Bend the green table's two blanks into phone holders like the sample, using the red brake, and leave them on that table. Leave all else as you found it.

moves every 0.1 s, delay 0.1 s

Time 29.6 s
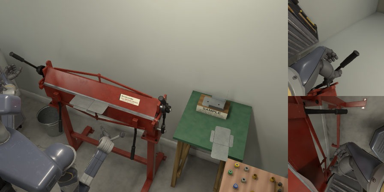C544 R446802490461513591530595499040t515519625i521574625m504574625r487575622l472577609e419803384 L316736555539480590592499460040t515481624i521426626m504425625r488425622l472423609e322802445

R509519488493505484500 L518546488490492497500
R512518490494503483500 L519547489490492498500
R516518493493502483500 L518547490490492498500
R519518496492502484500 L518546490490494499500
R520517497492501483500 L518546490489496500500
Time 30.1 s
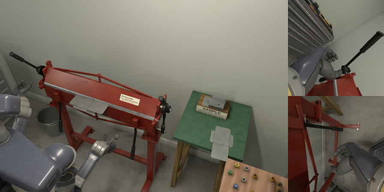C544 R454813485474535590557581485040t515519625i521574625m504575625r487575622l472577609e413803382 L326762550525497597596489474040t515481624i521426626m504425625r488425622l472423609e326804430

R521517497492500483500 L517547491488497501500
R522516497493500483500 L516546492488499503500
R522517497493500483500 L516546492488501504500
R521517497492500483500 L516546493488503505500
R521517497492501483500 L516546493487505505500
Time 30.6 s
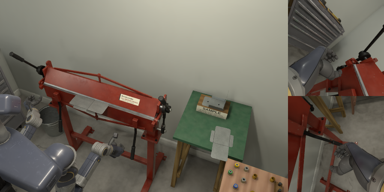C544 R467824484488554583580555475040t515519625i521574625m504575625r487575622l472577609e414803382 L335789545524520595597490478040t515481624i521426626m504425625r488425622l472423609e325803422

R521517498492501482500 L516545494486506506500
R520517498492500482500 L516545494486507507500
R520517498493500483500 L516545495486509507500
R520518498493500484500 L515545495486509508500
R519518500493500485500 L515545495486509508500
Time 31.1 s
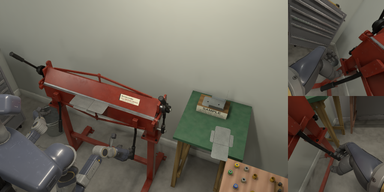C544 R479834483509566574593522470040t515519625i521574625m504575625r487575622l472577609e416803382 L344816542532548582594495466040t515481624i521426626m504425625r488425622l472423609e325803420

R517519504494501487500 L516544496487509507500
R515520509496501490500 L515542499488508506500
R513521513497500492500 L515539503490506506500
R511522516 L514535507492505504500
R508522518499500498500 L513531511494504503500
